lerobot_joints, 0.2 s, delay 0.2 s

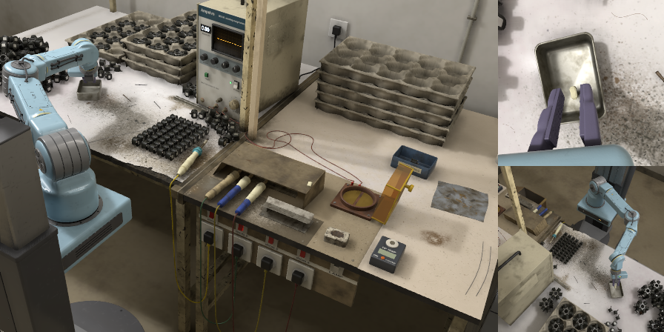R joints -68 84 -80 67 86 66 119, 654 479 71, 45 34 -82, 60 -80 0, 21. Torso joints 477. Camera -741 -957 1023, 73 38 -57, 50 -87 6
{"j1.pos": -68.0, "j2.pos": 84.4, "j3.pos": -80.2, "j4.pos": 66.6, "j5.pos": 86.0, "j6.pos": 65.8, "j7.pos": 119.0, "grip.pos": 29, "t1.pos": 477.1}

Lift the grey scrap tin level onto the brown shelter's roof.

{"j1.pos": -64.1, "j2.pos": 83.7, "j3.pos": -79.7, "j4.pos": 64.2, "j5.pos": 87.1, "j6.pos": 65.3, "j7.pos": 116.9, "grip.pos": 38, "t1.pos": 476.2}
